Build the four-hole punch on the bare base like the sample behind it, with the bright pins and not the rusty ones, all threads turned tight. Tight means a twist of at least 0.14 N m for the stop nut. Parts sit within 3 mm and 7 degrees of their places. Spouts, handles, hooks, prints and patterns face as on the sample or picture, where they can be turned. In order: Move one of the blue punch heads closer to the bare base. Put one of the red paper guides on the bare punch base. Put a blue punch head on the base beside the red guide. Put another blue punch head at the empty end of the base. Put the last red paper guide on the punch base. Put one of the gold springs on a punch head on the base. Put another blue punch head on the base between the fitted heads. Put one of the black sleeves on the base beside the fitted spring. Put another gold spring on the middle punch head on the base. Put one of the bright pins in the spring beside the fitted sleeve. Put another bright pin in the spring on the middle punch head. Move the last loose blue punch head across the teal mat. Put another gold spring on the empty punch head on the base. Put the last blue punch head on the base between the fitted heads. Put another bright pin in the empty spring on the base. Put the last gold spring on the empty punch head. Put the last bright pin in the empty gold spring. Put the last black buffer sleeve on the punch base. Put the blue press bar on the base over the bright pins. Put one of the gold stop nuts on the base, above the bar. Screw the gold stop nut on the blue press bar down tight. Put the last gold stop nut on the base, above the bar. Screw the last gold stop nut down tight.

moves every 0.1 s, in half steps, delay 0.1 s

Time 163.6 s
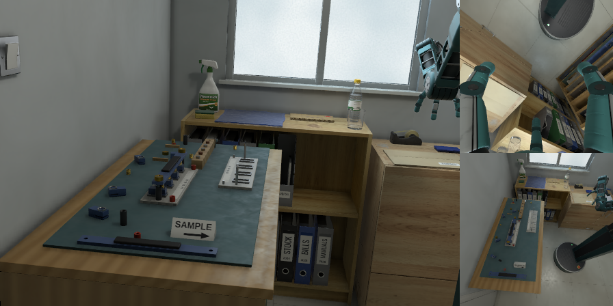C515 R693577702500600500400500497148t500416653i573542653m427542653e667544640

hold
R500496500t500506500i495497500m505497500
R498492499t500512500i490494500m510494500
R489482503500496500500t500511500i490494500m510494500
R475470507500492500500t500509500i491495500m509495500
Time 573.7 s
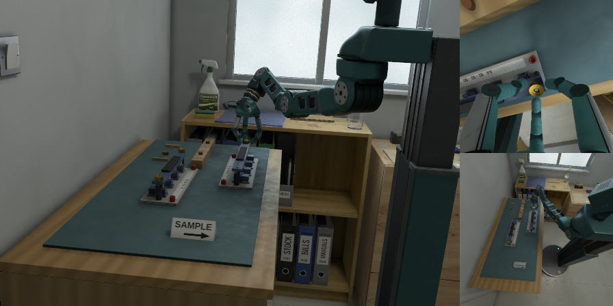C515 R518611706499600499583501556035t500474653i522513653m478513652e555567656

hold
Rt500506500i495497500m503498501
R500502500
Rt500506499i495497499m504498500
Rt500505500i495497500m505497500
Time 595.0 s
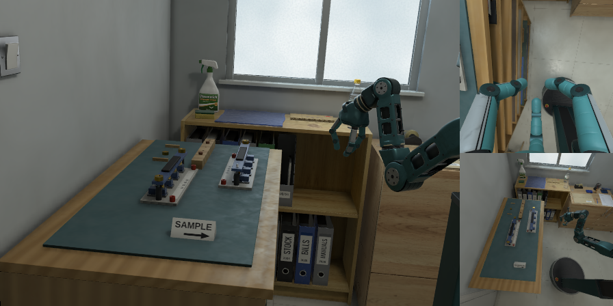C515 R596599639490598518582519446036t500473652i522513652m477513652e628605592

B504501499
B511501502
B518501503
B524501502
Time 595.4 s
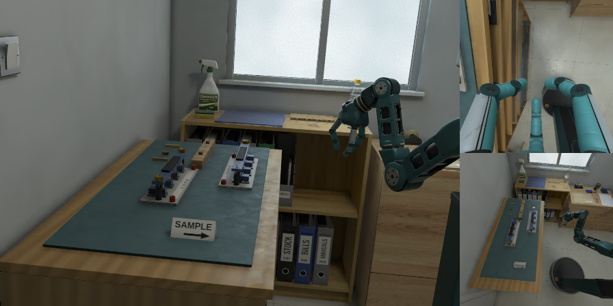C515 R594599641490598519583519447036t500473652i522513652m477513652e627605595

B529501503
B535501505
B541501507
B547500510
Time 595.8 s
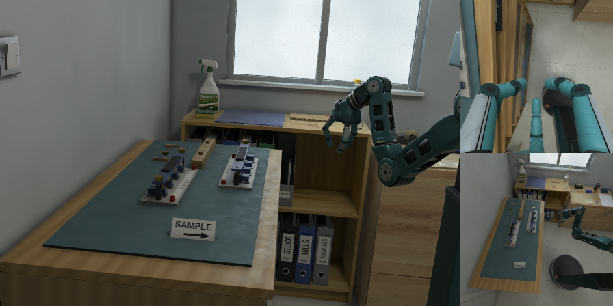C515 R590599652489598518585519451036t500473652i522513652m477513652e625605608

B551500512
B556500515
B560500519
B563500521
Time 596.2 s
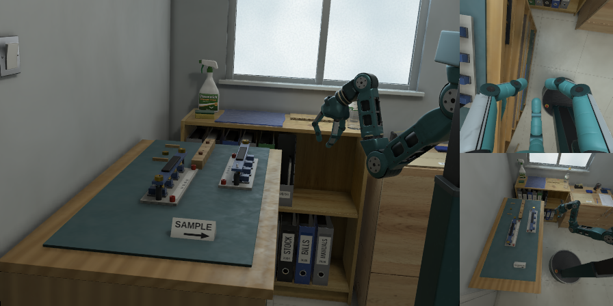C515 R584599671488598517588519455036t500473652i522513652m477513652e621605631

B566500523
R498500499 B569500525
B572501528
B573501530
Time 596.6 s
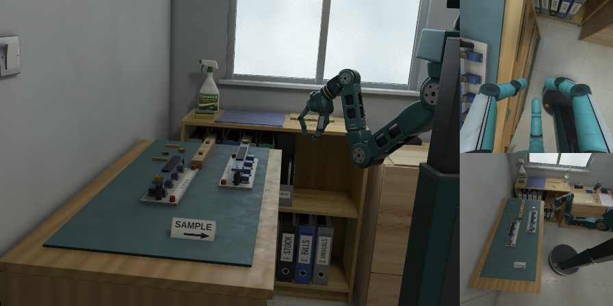C515 R574599695487598516591519462036t500473652i522513652m477513652e614605657

B574501530
B574501530
B574501532
B573501532
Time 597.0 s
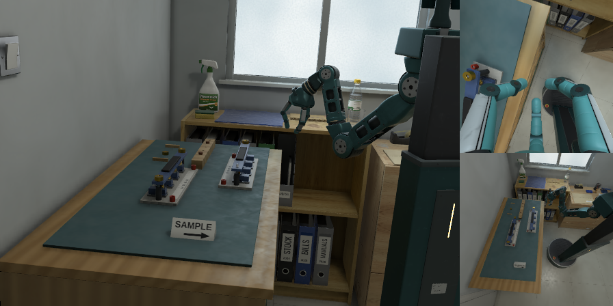C515 R561599719485598515594519470036t500473652i522513652m477513652e603605685

B571502531
B569502530
B567501528
B564501525
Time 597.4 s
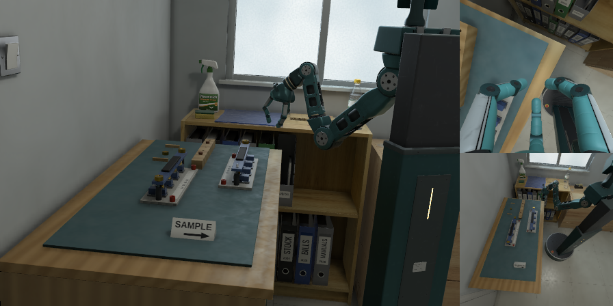C515 R545599741484598514596519479036t500473652i522513652m477513652e591605711

B560501526
B556501525
B552501522
B547501520
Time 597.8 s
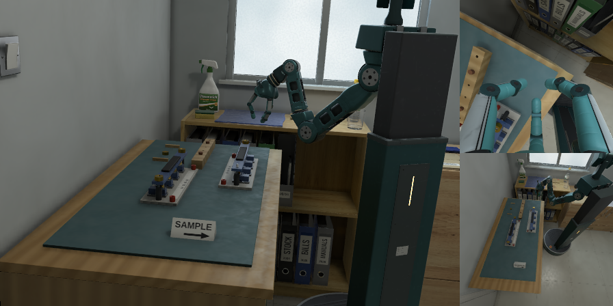C515 R531599758483598512597519486036t500473652i522513652m477513652e579605730

B542501517
R502498501 B536501514
B530500512
B524500509
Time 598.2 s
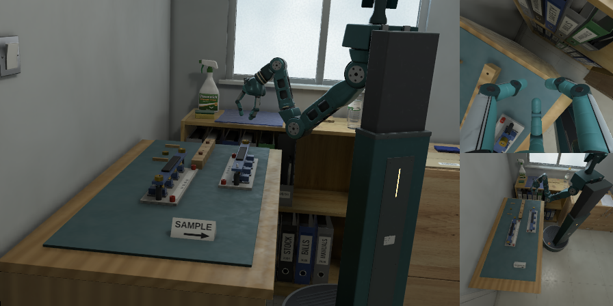C515 R520599769483598511598518491036t500473652i522513652m477513652e571605743

B518500507
B511500506
hold
B501500507
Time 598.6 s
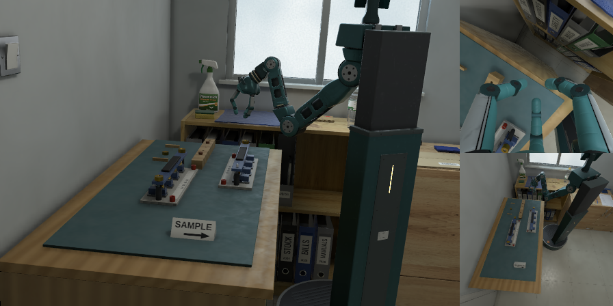C515 R516599774482598511598518492036t500473652i522513652m477513652e568605747

B502500517
R501500498 B503500530
R496502499 B504500542
R496502499 B505500553
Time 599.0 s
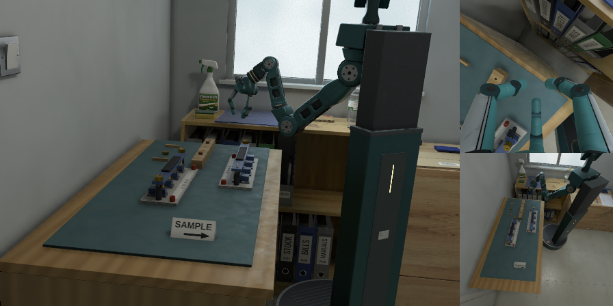C515 R512599767482598510598519498036t500473652i522513652m477513652e563605744

B506501562
B507501568
R501500498 B508501573
B508501576
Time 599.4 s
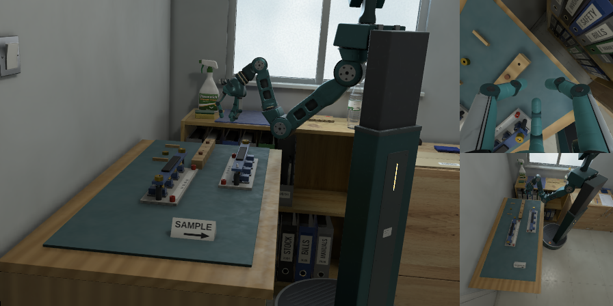C515 R499599750480598507597519514036t500473652i522513652m477513652e555605736

B508501577
B507501576
B507501572
B507501568
